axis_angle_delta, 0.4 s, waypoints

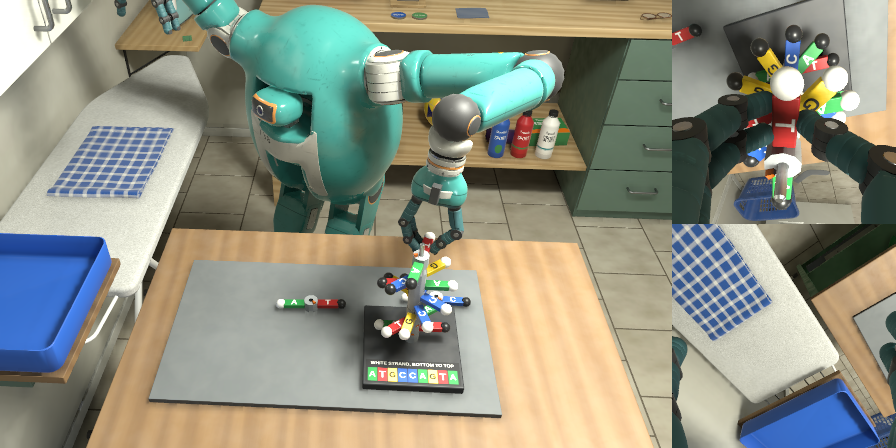R 313 -201 459, 0 0 -100, 0 100 0, 126, tips 0 -75 146, 12 74 147, -12 74 147. L 384 507 239, 16 -3 -99, -21 98 -6, 12, tips 0 16 145, 12 -13 148, -12 -14 146. Base. Camera 1139 821 949, -64 -43 -64, -56 83 0

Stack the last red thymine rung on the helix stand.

right position: 0.0 0.0 0.0
left position: 0.0 0.0 -1.4; rotation: 0.45 -0.89 0.06 0.5; gripper: 0.1; thumb: 0.0 -1.0 -0.4; index: 0.0 1.1 -0.4; middle: 0.0 0.7 -0.3
base: 0.0 0.0 0.0
